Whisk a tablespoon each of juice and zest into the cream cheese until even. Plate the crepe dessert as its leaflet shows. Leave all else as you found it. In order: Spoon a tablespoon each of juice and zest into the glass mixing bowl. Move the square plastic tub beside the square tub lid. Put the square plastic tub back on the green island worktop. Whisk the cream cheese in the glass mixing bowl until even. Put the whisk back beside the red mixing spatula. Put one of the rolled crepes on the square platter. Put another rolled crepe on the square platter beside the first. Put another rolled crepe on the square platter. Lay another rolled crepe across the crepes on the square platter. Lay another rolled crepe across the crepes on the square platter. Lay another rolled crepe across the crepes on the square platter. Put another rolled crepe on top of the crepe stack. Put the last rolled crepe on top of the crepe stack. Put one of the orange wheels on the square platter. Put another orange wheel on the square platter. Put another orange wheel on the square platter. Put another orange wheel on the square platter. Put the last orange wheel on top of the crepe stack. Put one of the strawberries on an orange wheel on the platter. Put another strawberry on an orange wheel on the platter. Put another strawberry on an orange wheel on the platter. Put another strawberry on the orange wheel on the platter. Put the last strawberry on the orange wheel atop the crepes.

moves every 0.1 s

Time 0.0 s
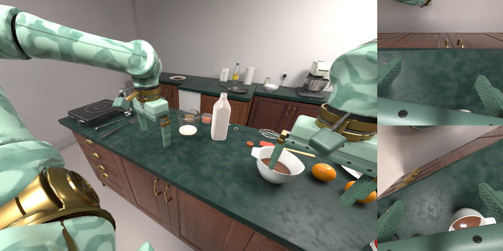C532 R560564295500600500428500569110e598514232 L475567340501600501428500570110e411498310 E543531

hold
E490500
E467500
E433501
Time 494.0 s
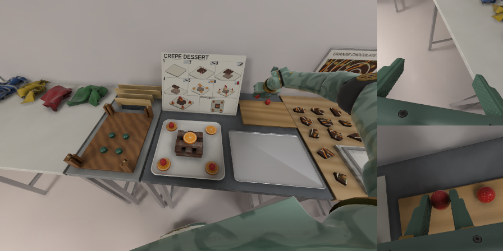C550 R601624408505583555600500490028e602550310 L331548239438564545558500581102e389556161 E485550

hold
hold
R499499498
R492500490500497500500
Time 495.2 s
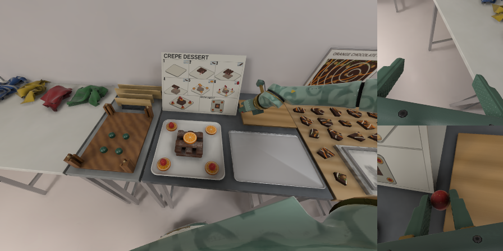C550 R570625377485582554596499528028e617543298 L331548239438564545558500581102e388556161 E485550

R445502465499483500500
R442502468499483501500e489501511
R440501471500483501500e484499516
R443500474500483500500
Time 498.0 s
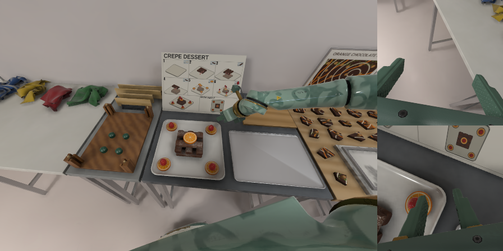C550 R544620364473583549588500548041e614541301 L331548239438564545558500581102e389556161 E485550

R561496529500521500500e515498485
R560496528500521500500
R561496528500522500500
R561495529500522499500
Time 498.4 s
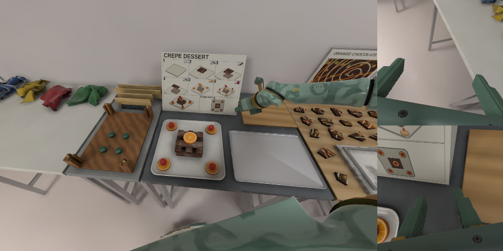C550 R570618375488583555598501520041e619541295 L331547239438564545558500581102e388555161 E485550

R561496528500521499503
R560496527500521499500
R560496527500521499500e496498504
R559495527500520500500e492497509
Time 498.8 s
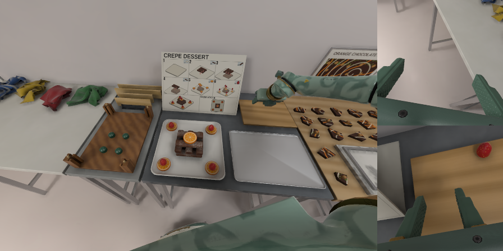C550 R595617386506583555599501489044e619541295 L331547239438564545558500581102e388555161 E485550

R556495526500519500500
R547497521500516499500
R533497516501512499503
R517498509501507499500
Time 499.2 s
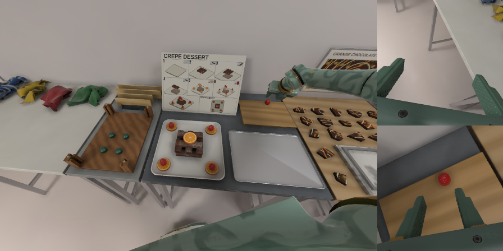C550 R615616395518583553594501467047e615542300 L331548239438564545558500581102e388556160 E485550

R506499503
hold
hold
hold
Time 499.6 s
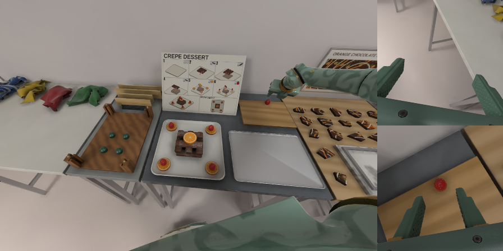C550 R617616396520583552593501464047e615542300 L331548239438564545558500581102e389556161 E485550

hold
hold
hold
hold
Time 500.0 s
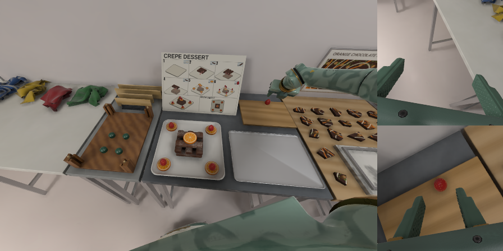C550 R617616396520583552593500464047e615542300 L331548239438564545558500581102e389556161 E485550

hold
hold
hold
hold
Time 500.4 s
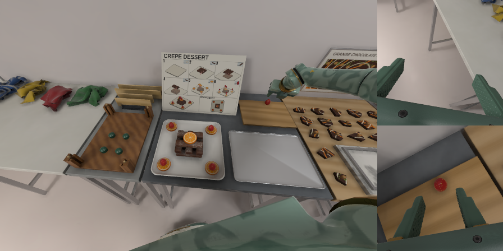C550 R617616396520583552593500464047e615542300 L331548239438564545558500581102e389556161 E485550

hold
hold
hold
hold
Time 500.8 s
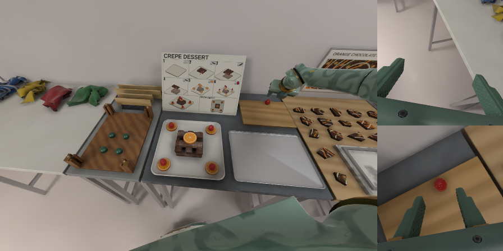C550 R617616396520583552593500464047e615542300 L331548239438564545558500581102e389556161 E485550

hold
hold
hold
hold
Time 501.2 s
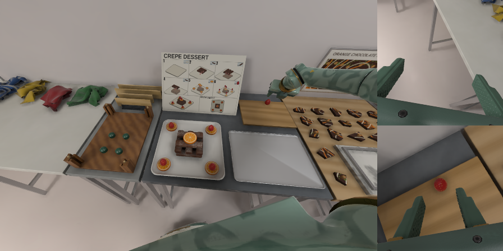C550 R617616396520583552593500464047e615542300 L331548239438564545558500581102e389556161 E485550

R502507507
R504516514
R506524520500499499500
R506527522
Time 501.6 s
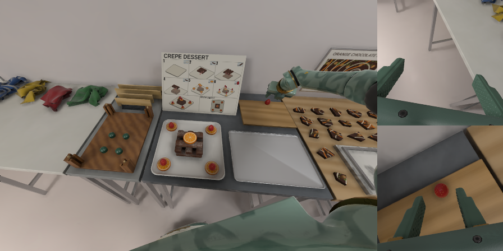C550 R618622401519583552594500465047e609547305 L331548239438564545558500581102e389556161 E485550

R504526515
R502524506
R501519501
R500515500
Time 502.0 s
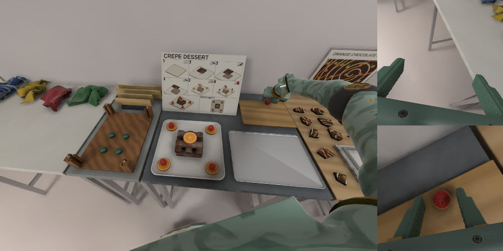C550 R619632405520583552594500465047e600557310 L331548239438564545558500581102e389556161 E485550

R500508500
hold
hold
R501499500500500500497
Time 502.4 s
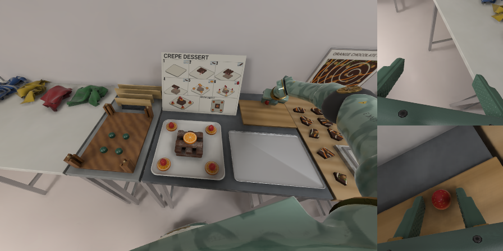C550 R619634405520583552594500465047e599558310 L331548239438564545558500581102e389556161 E485550

R501499500500500500496
R500500500
R500500500500500500497
hold
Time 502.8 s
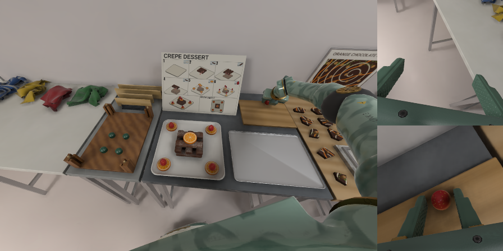C550 R619634405520583552594500465040e599559311 L331548239438564545558500581102e389556161 E485550

R500499500500500500497
hold
R500499499500500500497
R500500499
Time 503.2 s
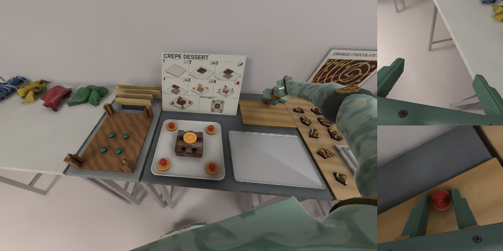C550 R619634405520583552594500465034e599558310 L331548239438564545558500581102e389556161 E485550

R500500500500500500497
R500500500
R500500500500500500497
hold
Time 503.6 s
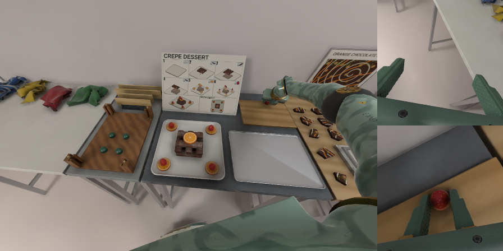C550 R619634405520583552594500465029e599559311 L331548239438564545558500581102e389556161 E485550

hold
R500498500
R500490500
R500481499
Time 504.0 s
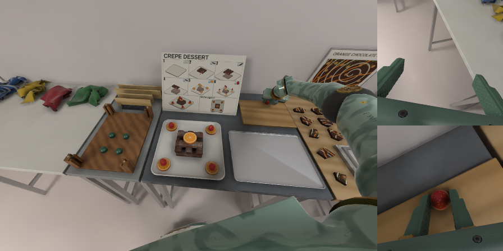C550 R619633405520583552594500465028e599557310 L331548239438564545558500581102e389556160 E485550

R500476499
R500476499
R500485499
hold
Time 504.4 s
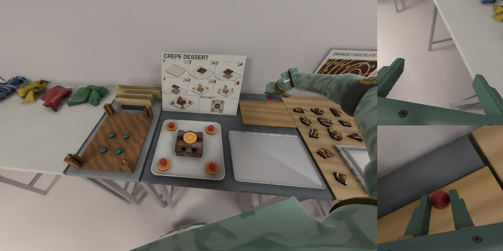C550 R619624405520583553594500465028e604551309 L331548239438564545558500581102e389556161 E485550

R500500500
hold
hold
hold
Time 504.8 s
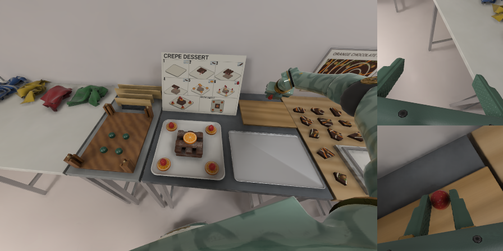C550 R619624405520583552594500465028e604551309 L331548239438564545558500581102e389556161 E485550

hold
hold
hold
hold
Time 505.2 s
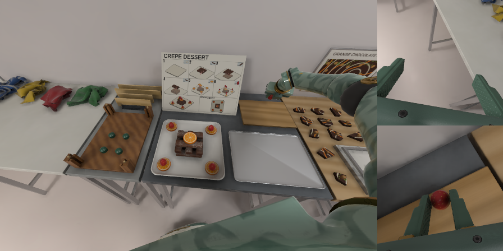C550 R619624405520583552594500465028e604551309 L331548239438564545558500581102e389556161 E485550

hold
hold
hold
hold
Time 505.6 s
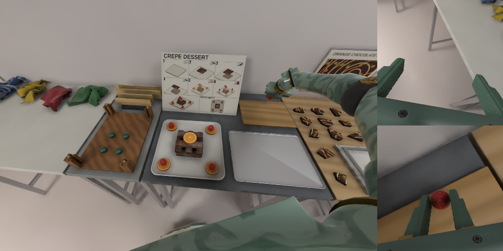C550 R619624405520583552594500465028e604551309 L331548239438564545558500581102e389556161 E485550

hold
hold
hold
hold
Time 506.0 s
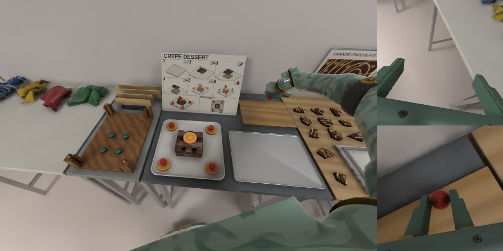C550 R619624405520583552594500465028e604551309 L331548239438564545558500581102e389556161 E485550

hold
hold
hold
hold
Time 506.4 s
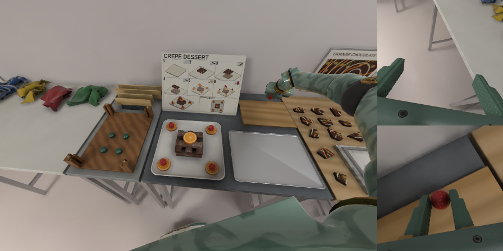C550 R619624405520583552594500465028e604551309 L331548239438564545558500581102e389556161 E485550

hold
hold
R488498493
R475497484
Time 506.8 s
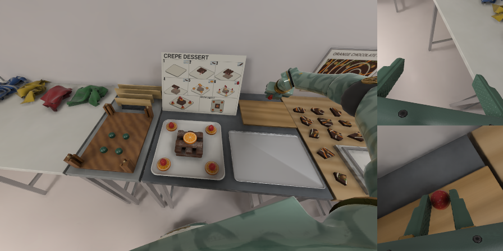C550 R618624404520583552594500465028e605550308 L331548239438564545558500581102e388556160 E485550

R460494474
R451493468
R445493465e511483492
R443493464499501501500e505485496
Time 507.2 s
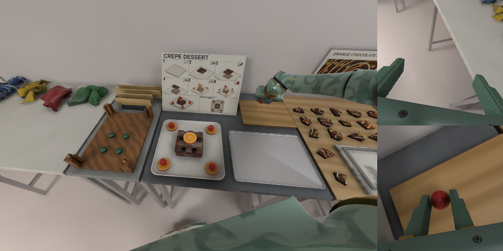C550 R599621392520582553594500465028e612542303 L331548239438564545558500581102e388556161 E485550

R442492464e500489500
R443492464e495492504
R442492464e489492509
R442492464e484492513
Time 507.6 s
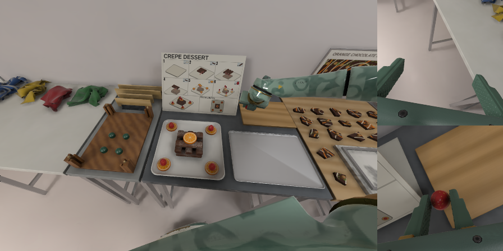C550 R578619379520583552594500465028e610538304 L331548239438564545558500581102e389556161 E485550

R443493464
R442492464
R442492464
R442492464e461492522
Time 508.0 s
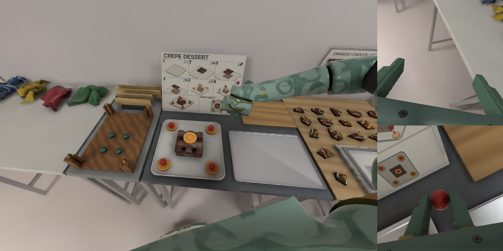C550 R551615363519583552593500465028e601536311 L331548239438564545558500581102e388555161 E485550

R443493464e455492522
R444493465e451493520
R444493465
R443492465500500500500
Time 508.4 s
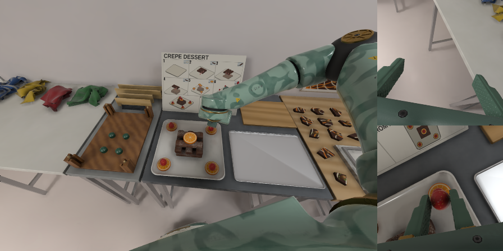C550 R527612349519583552593500465028e581533320 L331548239438564544558500581102e389556161 E485550

R443492464
R447494467
R459505474
R473515483e464508500
